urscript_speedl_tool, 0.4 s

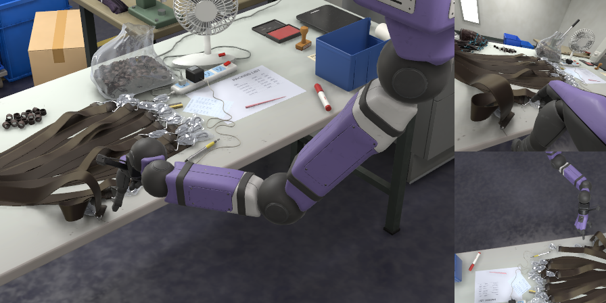R -267 1072 1393, -37 93 0, -3 -1 100, 50, tips 15 0 122, 15 94 121, 6 37 86, -9 32 78, -18 33 70. Base. Camera 1139, -1 57 82, 100 1 0

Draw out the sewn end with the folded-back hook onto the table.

speedl(in_tool([-0.031, -0.001, -0.056, 0.10, 0.01, -0.20]), a=5)
rq_move(116)
set_thumb([0.000, 0.000, 0.000])
set_index([0.000, 0.000, 0.000])
set_middle([0.000, 0.000, 0.000])
set_ring([0.000, 0.000, 0.000])
set_little([0.000, 0.000, 0.000])
set_base([0.000, 0.000, 0.000])
